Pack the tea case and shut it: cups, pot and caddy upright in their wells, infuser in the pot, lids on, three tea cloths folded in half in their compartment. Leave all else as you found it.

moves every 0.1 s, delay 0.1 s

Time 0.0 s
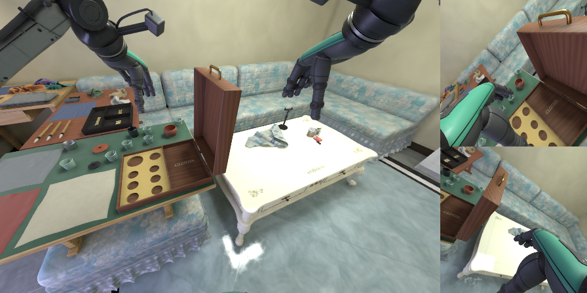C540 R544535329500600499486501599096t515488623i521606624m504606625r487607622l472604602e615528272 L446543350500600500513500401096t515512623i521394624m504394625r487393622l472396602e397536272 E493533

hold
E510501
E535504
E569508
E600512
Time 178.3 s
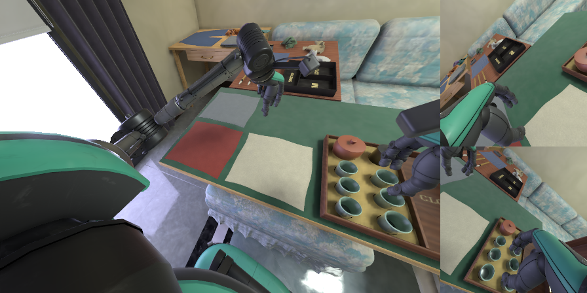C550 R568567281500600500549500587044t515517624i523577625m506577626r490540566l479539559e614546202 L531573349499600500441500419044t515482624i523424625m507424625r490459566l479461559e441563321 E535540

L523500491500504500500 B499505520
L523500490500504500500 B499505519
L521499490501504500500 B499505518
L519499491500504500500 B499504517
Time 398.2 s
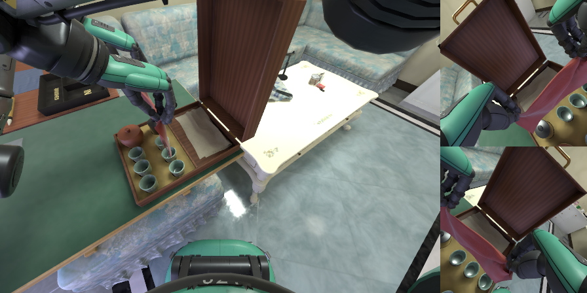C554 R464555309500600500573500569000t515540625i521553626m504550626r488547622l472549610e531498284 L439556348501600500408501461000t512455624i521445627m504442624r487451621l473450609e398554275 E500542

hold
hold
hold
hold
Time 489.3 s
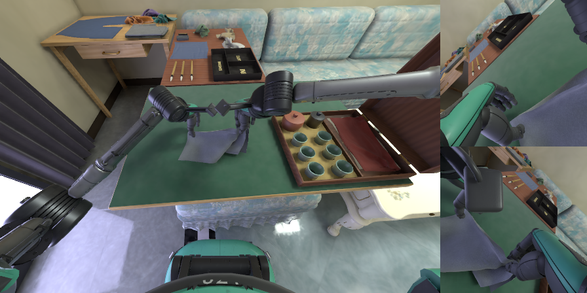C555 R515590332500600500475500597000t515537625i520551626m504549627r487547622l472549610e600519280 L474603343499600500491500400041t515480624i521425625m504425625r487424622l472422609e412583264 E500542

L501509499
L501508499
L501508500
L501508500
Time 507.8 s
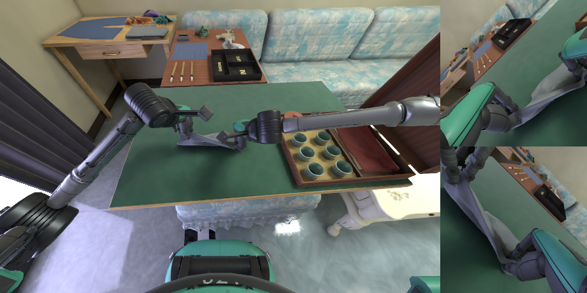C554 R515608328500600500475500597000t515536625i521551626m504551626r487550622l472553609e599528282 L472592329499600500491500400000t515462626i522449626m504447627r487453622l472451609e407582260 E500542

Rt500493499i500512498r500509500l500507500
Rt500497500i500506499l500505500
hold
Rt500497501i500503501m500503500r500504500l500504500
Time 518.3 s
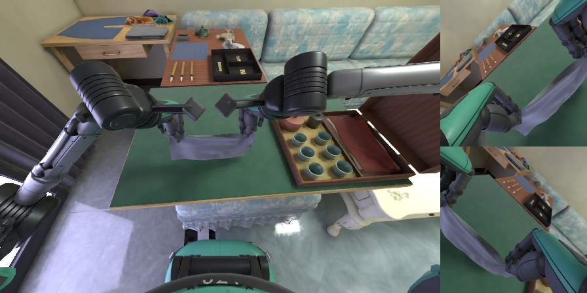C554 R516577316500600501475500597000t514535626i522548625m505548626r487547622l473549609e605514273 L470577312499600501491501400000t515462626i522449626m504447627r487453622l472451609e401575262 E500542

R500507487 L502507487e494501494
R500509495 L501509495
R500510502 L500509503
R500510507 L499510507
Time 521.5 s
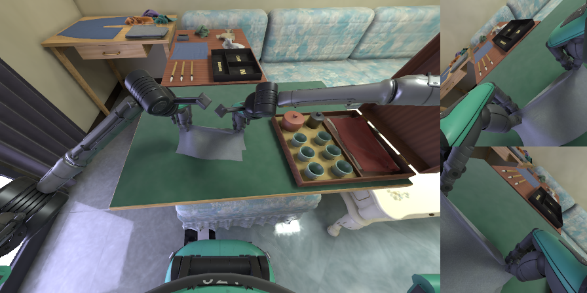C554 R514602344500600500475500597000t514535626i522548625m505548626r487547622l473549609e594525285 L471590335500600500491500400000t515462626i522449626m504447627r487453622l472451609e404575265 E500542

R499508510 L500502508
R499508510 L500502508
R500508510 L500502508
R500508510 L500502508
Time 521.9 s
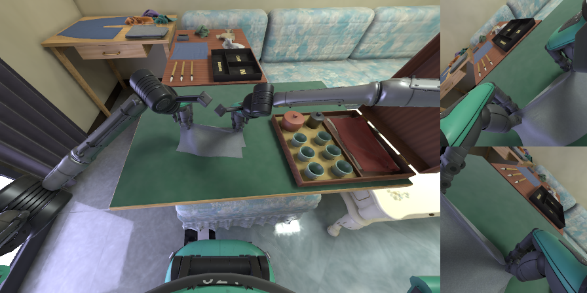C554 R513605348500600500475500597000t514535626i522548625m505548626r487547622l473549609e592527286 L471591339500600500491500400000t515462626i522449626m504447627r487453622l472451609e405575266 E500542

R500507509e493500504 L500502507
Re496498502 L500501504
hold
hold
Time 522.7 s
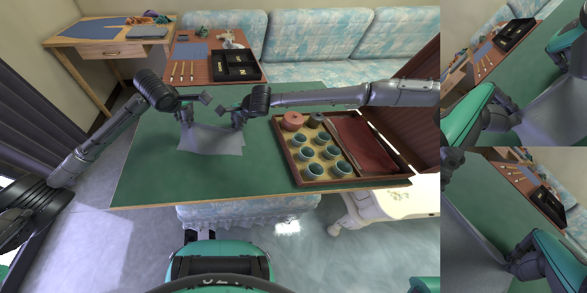C554 R513608351500600500476500597000t514535626i522548625m504548626r487547622l473549609e589528288 L471592341500600500491500400000t515462626i522448626m504447627r487453622l472451609e406575267 E500542

Rt501496499i500512501m500513500r499518502l500512500
Rt501493500i500514500m500514500r500513500l500510500
Ri500513499r500509500l501506499
Ri499506500m500504500l500505500
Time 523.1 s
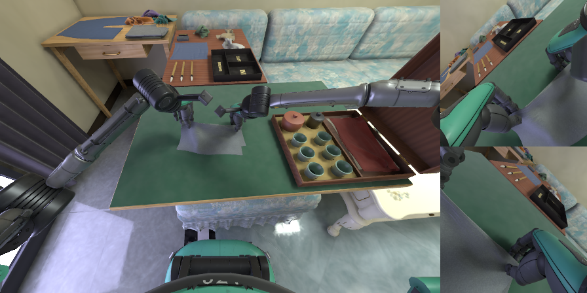C554 R513609351500600500476500597014t515532624i521560625m504562625r487562622l472562609e589528288 L471592341500600500491500400000t515462626i522449626m504447627r487453622l472451609e406575267 E500542

Rt500499500i500501500
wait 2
R500499499
hold
R500499500
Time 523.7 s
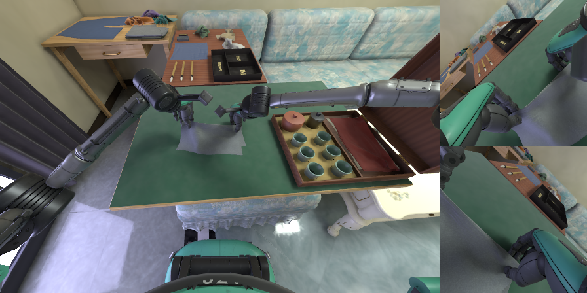C554 R513609351500600500476500597018t515530624i521563625m504564625r487564622l472565610e589528288 L471592341500600500491500400000t515462626i522449626m504447627r487453622l472451609e406575267 E500542

hold
R499497500t500494500i500505500m500505500r500505500l500506500
R499493499i500506500m500506500r500506500
R500491498m500505500
R501490499
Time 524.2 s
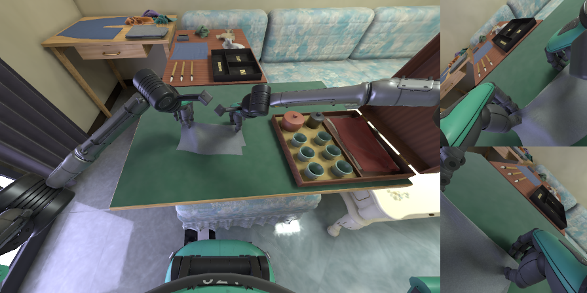C554 R513608351500600500476500597023t515528625i521566625m504566625r487567622l472568610e589528288 L471592341500600500491500400000t515462626i522449626m504447627r487453622l472451609e406575267 E500542

R500490498
R500490497l500501500
R500492493
R500494487499501499500
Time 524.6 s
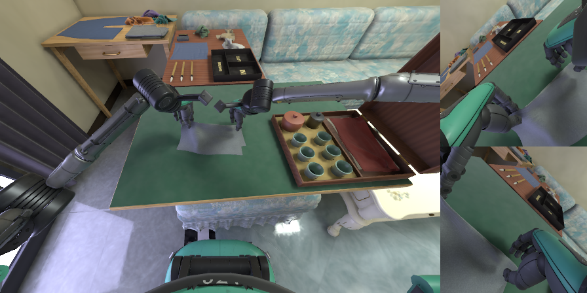C554 R513603350500600500475500597030t515525624i521569625m504570625r487570622l472571610e591526287 L471592341500600500491500400000t515462626i522449626m504447627r487453622l472451609e406575267 E500542

R500497481498501499500
R499499477497501500500
R499501476497502500500
R500501477498502499500
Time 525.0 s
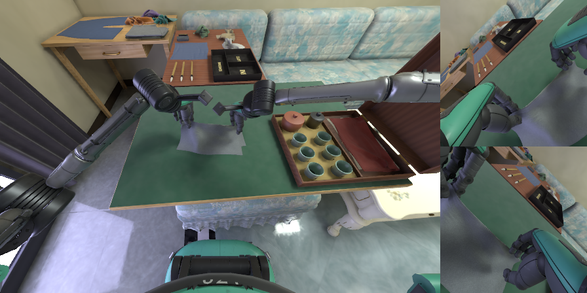C554 R513602343500600498477502597030t515524624i521569625m504570625r487570622l472572610e593525285 L471592341500600500491500400000t515462626i522449626m504447627r487453622l472451609e406575267 E500542

R500501477498502499500
R500501477497502500500
R500501477497502500500
R500501476498502499500
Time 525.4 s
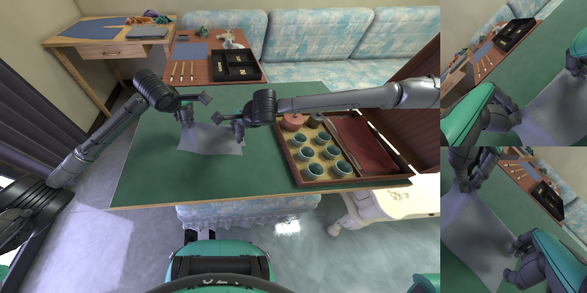C554 R513603333501600495480505598030t515524624i521569625m504570625r487570622l472572610e595525284 L471592341500600500491500400000t515462626i522449626m504447627r487453622l472451609e406575267 E500542

R499502476498502499500
R499502477497501500500e500497499
R500503480497501500500
R500505486
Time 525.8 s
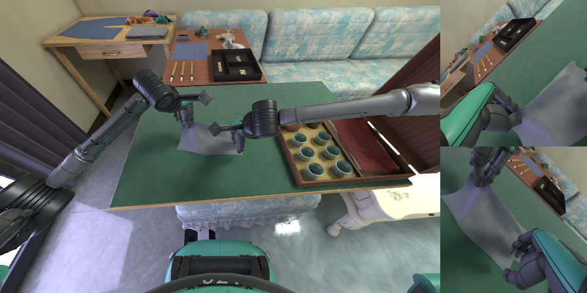C554 R513603322501600491482509598030t515524624i521569625m504570625r487570622l472572610e596524283 L471592341500600500491500400000t515462626i522449626m504447627r487453622l472451609e406575267 E500542

R500507491499501499500
R500508495
R500507498
R500507500
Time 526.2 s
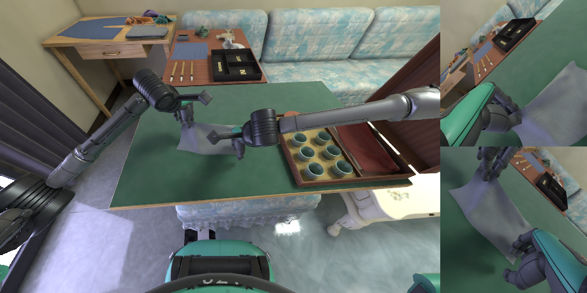C554 R513606318502599490484510598030t515524624i521569625m504570625r487570622l472572610e596525283 L471592341500600500491500400000t515462626i522449626m504447627r487453622l472451609e406575267 E500542

R500507500
R500507500
R500506500
hold
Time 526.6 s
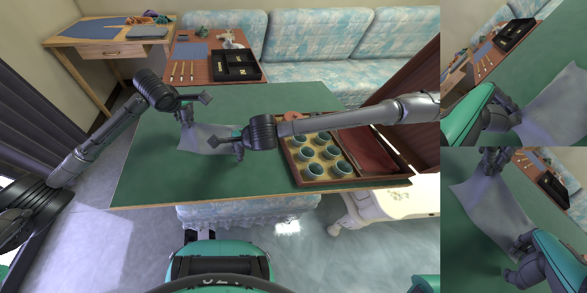C554 R513609318502599490484510598030t515524624i521569625m504570625r487570622l472572610e596527284 L471592341500600500491500400000t515462626i522449626m504447627r487453622l472451609e406575267 E500542

hold
hold
hold
R500500502 L500500501
R501500503 L500500502
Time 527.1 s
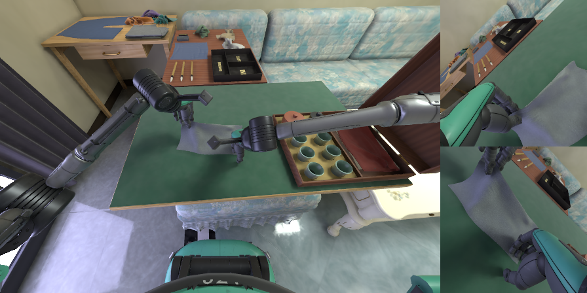C554 R513610318502599490484510598030t515524624i521569625m504569625r487570622l472572610e596527284 L471592341500600500491500400000t515462626i522449626m504447627r487453622l472451609e406575267 E500542

R502500505 L500500502
R502500506 L501501502
R502500507i499502501 L501501503
R502500508 L500501504
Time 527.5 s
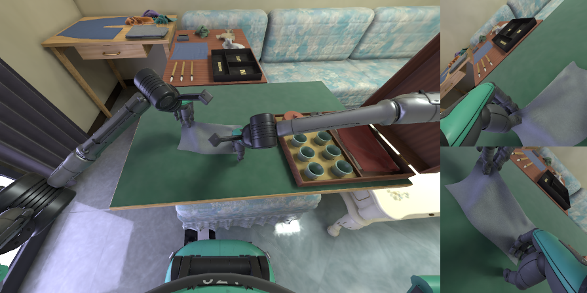C554 R514610320502599490484510598029t515524624i521568625m504569625r487570622l472572610e596527284 L471593343500600500491500400000t515462626i522449626m504447627r487453622l472451609e407575268 E500542

R502500508 L500501503
R502500508i500503501 L500501503
R502500508 L500501504
R502500508i500504501 L500501504
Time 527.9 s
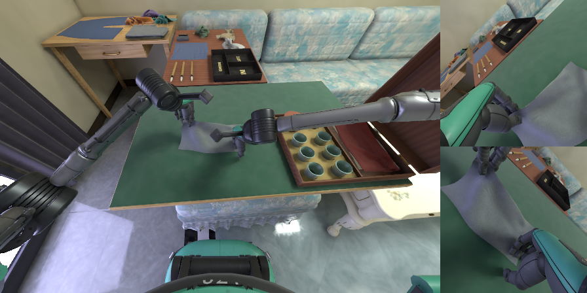C554 R515610324502599490484510598029t515524624i520568626m504569625r487570622l472572610e596527284 L471593344500600500491500400000t515462626i522449626m504447627r487453622l472451609e407575268 E500542

R502500508 L501501503
R502500508i501504500 L501501503
R502500508i501504500 L500501504
R502500507i501504500 L500501503
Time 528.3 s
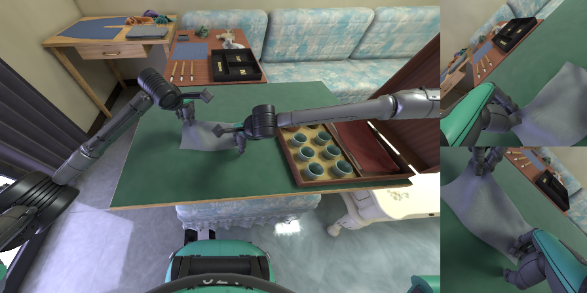C554 R515610327502599490484510598030t515524624i521569626m504569625r487570622l472572610e596527284 L471594346500600500491500400000t515462626i522449626m504447627r487453622l472451609e408575269 E500542

R502500506 L500501502
hold
L500500501
hold
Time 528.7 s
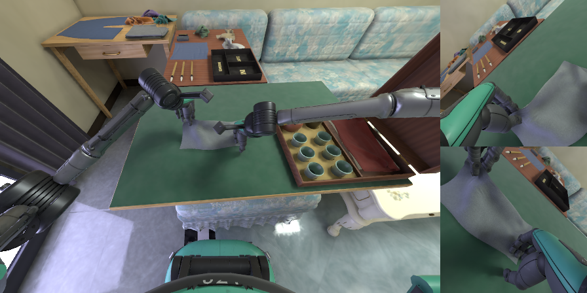C554 R516610329502599490484510598030t515524624i522570625m504569625r487570622l472572610e595527284 L471594346500600500491500400000t515462626i522449626m504447627r487453622l472451609e408575269 E500542

Ri499502500
hold
Ri499501500
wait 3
R500496500501500500500t500498500i500502500m500502500r500502500l500502500
R500492500t500497500i500503500m500503500r500503500l500503500
R500489501502499501500t500496500m500504500r500503500l500504500
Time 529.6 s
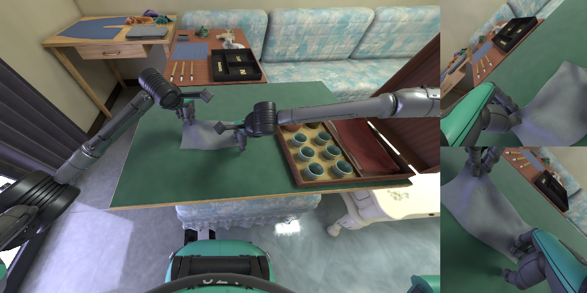C554 R516609329502600491484510598032t515524624i521572625m504570625r487571622l472573610e596527284 L471594347500600500491500400000t515462626i522449626m504447627r487453622l472451609e408575269 E500542

R500489501502499501500
R500489501502499501500t500496500i500502500m500504500r500503499l500504500
R499490503502499500500m500502500l500502500
R498491508502499500500t500497500i500502500m500502500r500503500l500502500
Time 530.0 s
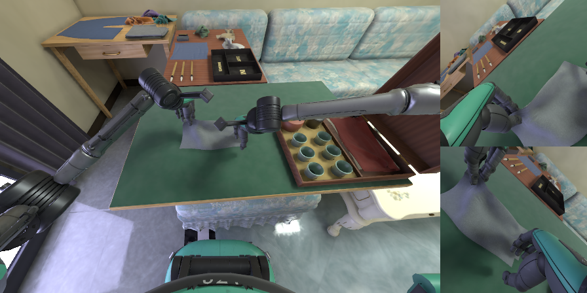C554 R516605330501600493483507598039t515520624i521574625m504574625r487574622l472577610e597525283 L471594347500600500491500400000t515462626i522449626m504447627r487453622l472451609e408575269 E500542

R498492514502498500500
R497494518502498500500
R497497520
R497499520501499501500
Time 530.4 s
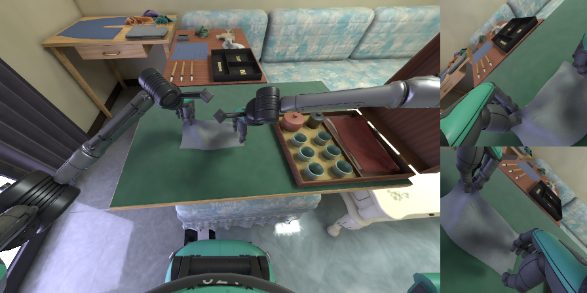C554 R515601336501600496480504598043t515517624i521576625m504576625r487577622l472578610e596524283 L471594347500600500491500400000t515462626i522449626m504447627r487453622l472451609e408575269 E500542

R497498521502498501500
R497498521502498500500e492497505
R497498520502498500500
R497498521
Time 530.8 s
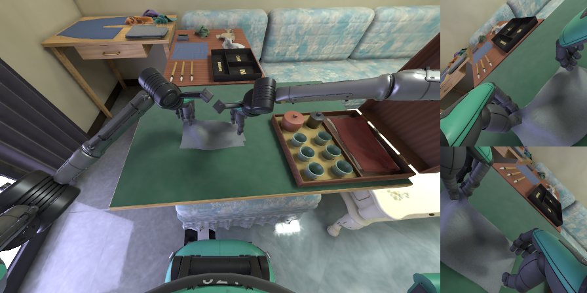C554 R513601344501600498478502597044t515517624i521576625m504576625r487577622l472578610e592524285 L471594347500600500491500400000t515462626i522449626m504447627r487453622l472451609e408575269 E500542

R497498520501499501500
R498498517501498500500
R498499513501499500500
R499499507
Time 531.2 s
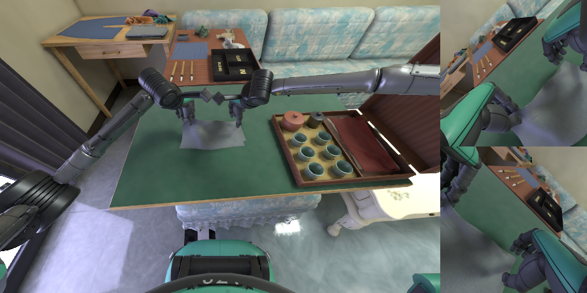C554 R512600353500600499475501597044t515517624i521576625m504576625r487577622l472578610e589524287 L471594346500600500491500400000t515462626i522449626m504447627r487453622l472451609e408575269 E500542

R500499502501500500500
hold
hold
R501501494t500504500i500497500m500498500r500497500l500499500
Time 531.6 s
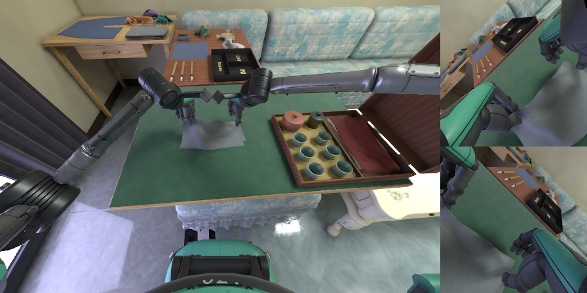C554 R512600354500600500475500597044t515517624i521576625m504576625r487577622l472578610e588524288 L471594346500600500491500400000t515462626i522449626m504447627r487453622l472451609e408575269 E500542

R502502487499501500500t500506500i500495500m500495500r500494500l500496500
R503502481497502500500
R503502477497502500500t500504500i500496500m500495500r500496500l500496500
R503503476497502499500t500504499m500499500l501497500
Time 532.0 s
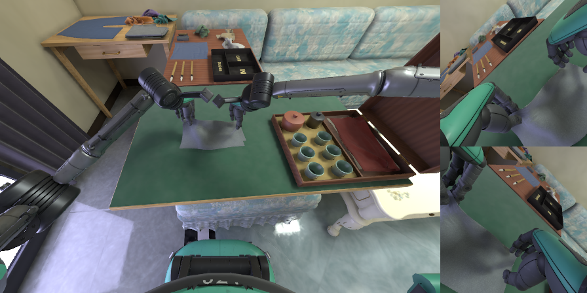C554 R513601348500600498477502597034t515523624i521571625m504571625r487571622l472575610e590524287 L471594346500600500491500400000t515462626i522449626m504447627r487453622l472451609e408575269 E500542

R503503476497502499500t500501500m500498500l501499500
R503502476497503499500t500505499i500498500l500498500
R503502476497503500500t500499500i501500500m500501500
R503503476497502500500m500500501
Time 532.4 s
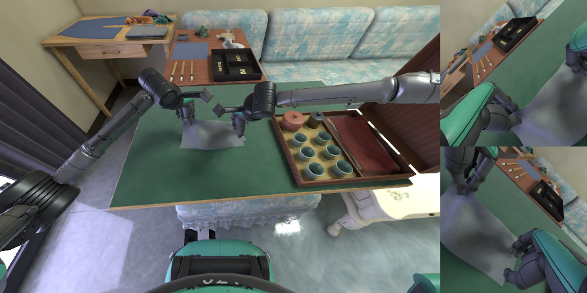C554 R514602339501600494480506598029t515525624i521569625m504569625r487570622l473573610e594524285 L471594346500600500491500400000t515462626i522449626m504447627r487453622l472451609e408575269 E500542

R504504476497502499500m500500501e505497496
R502505480m500499500
R501507486498501500500
R501509492498501500500
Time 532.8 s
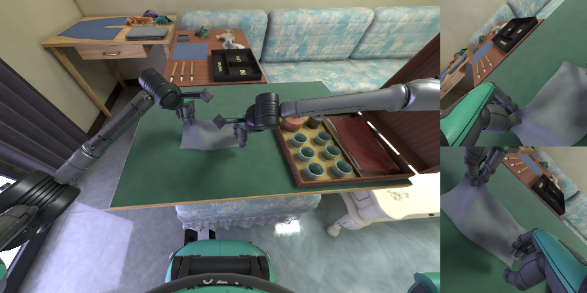C554 R516604329502600491483509598030t515525624i522570625m504569626r487570622l472572610e596524283 L471594347500600500491500400000t515462626i522449626m504447627r487453622l472451609e408575269 E500542

R501508497
R500507499
R500507499
R500507500
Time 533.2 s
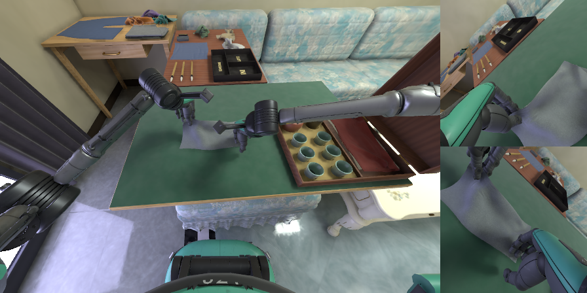C554 R516608327502599490484510598030t515524624i522570625m504569625r487570622l472572610e596525283 L471594347500600500491500400000t515462626i522449626m504447627r487453622l472451609e408575269 E500542

R500507500
R500505501
Ri499500500
R501501502 L500500501
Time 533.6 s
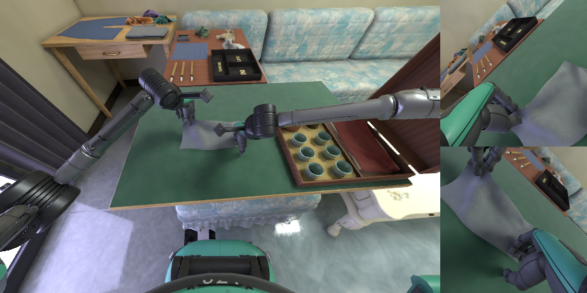C554 R516610328501599490484510598029t515524624i521569625m504569625r487570622l472572610e596527284 L471594347500600500491500400000t515462626i522449626m504447627r487453622l472451609e408575269 E500542

R502501505 L501500503
R502501507 L501499504
R502501507 L501499503
R502501507i500504501m500502500 L500500503
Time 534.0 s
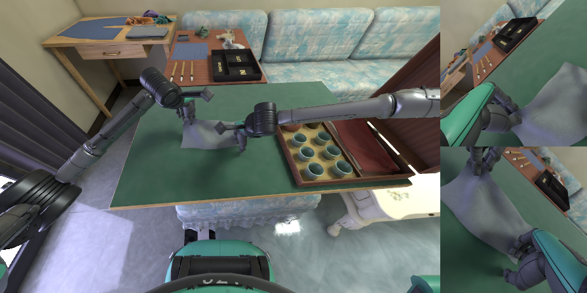C554 R516610329501599490484510598028t515524624i521567625m504568625r487570622l472572610e596527284 L471594348500600500491500400000t515462626i522449626m504447627r487453622l472451609e409575270 E500542

R502500508m500503501 L500500503
R502500508i500505501 L500500504
R502500508 L501500504
R502500508i501505501 L501500503
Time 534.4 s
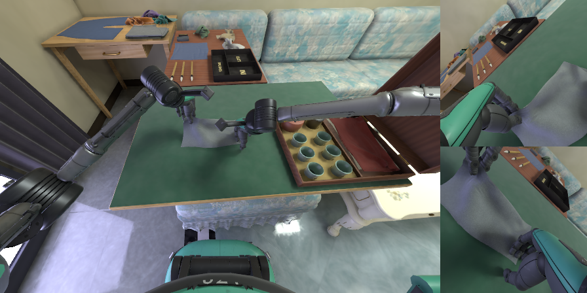C554 R517610332501599490484511598029t515524624i521568625m504569625r487570622l472572610e595527284 L471594349500600500491500400000t515462626i522449626m504447627r487453622l472451609e410575270 E500542

R502500507m500502501 L500500503
R501500506 L500500503
R501500505i500504501
Ri500504501 L500499501
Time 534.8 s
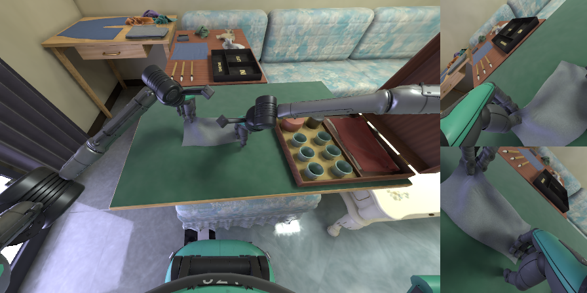C554 R517610335502599490484510598030t515524624i521569625m504569625r487570622l472572610e595527284 L472594350500600500491500400000t515462626i522449626m504447627r487453622l472451609e410575271 E500542

L500499501
Rm499502500
R500501501
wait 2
R500496500501500500500t500498500i500506500m500502500r500502500l500502500
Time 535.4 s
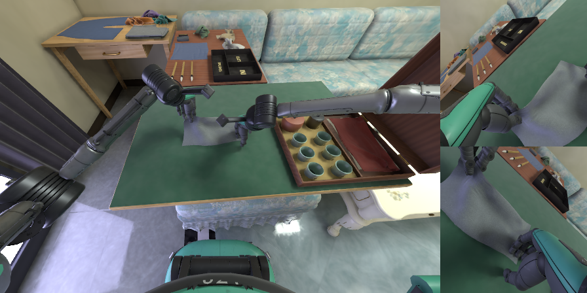C554 R517610336502599490484510598030t515524624i521569626m503571625r487570622l472572610e595527285 L472594351500600500491500400000t515462626i522449626m504447627r487453622l472451609e410575271 E500542

R500492500t500497500i500508500m500504500r500503500l500504500
R500489501502499500500t500496501i500505500r500504500 L500500500
R500489501502499500500i500501500l500503500
R500489501502499500500t500496500m501502500r500504500l501504500
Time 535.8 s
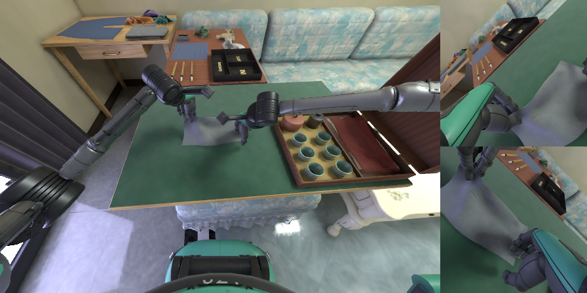C554 R517606336502600492483508598039t515521624i521576626m503574625r487573622l472575610e596526284 L472594351500600500491500400000t515462626i522449626m504447627r487453622l472451609e410575271 E500542

R499490503502499500500
R498490508502499501500t500497500i500500499
R497492514502499501500m500501500
R496495518502498500500i500501500
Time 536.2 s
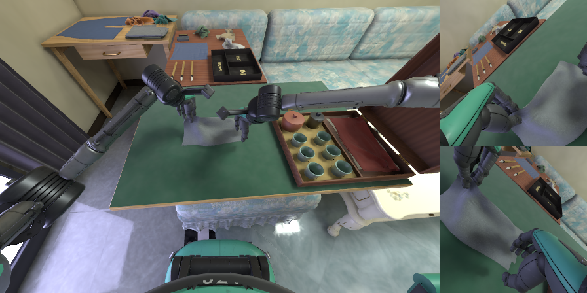C554 R517602339501600495482505598043t515518624i521575625m504576625r487577622l473579610e596524283 L472594351500600500491500400000t515462626i522449626m504447627r487453622l472451609e410575271 E500542

R495497520502498500500
R496498521
R496498521501498500500e490498506
R496498521502498500500e490499506
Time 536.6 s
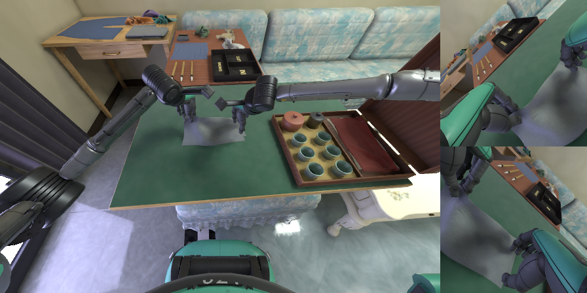C554 R515601347501600497479503598045t515517625i521577626m504576625r487577622l473579610e593525286 L472594351500600500491500400000t515462626i522449626m504447627r487453622l472451609e410575271 E500542

R496498521502498501500e490500506
R496498520
R495498520502499500500
R496498517502499500500
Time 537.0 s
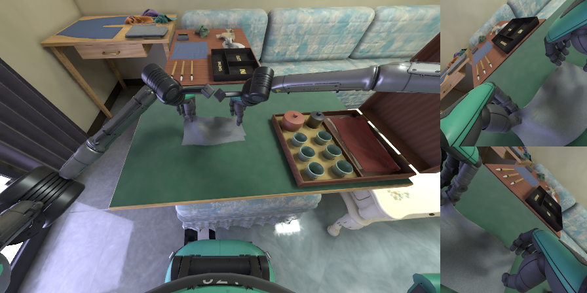C555 R513600356500600499477501597045t515517625i521576626m504576625r487577622l473579610e588524288 L472594350500600500491500400000t515462626i522449626m504447627r487453622l472451609e410575271 E500542

R497499513
R499499507501499500500
hold
hold
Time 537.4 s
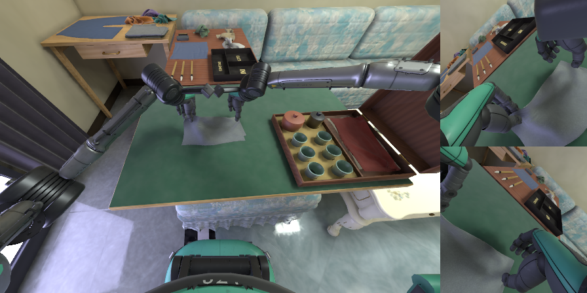C555 R512600361500600500475500597045t515517625i521576626m504576625r487577622l473579610e585525290 L472594350500600500491500400000t515462626i522449626m504447627r487453622l472451609e410575271 E500542

R500503503499500500500
R499506507
R498509509499500500500
R498509509
